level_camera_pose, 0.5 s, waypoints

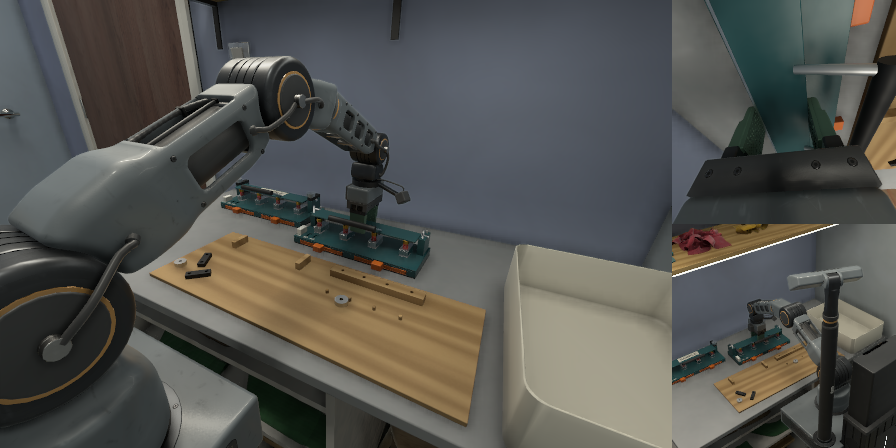R 73 310 697, -2 100 1, -51 0 -86, 53. Base. Camera 377, 0 41 91, 100 -1 0
R518578424498600501449500414053 B500500500

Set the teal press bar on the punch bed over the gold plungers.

R518578424500600500449500414044
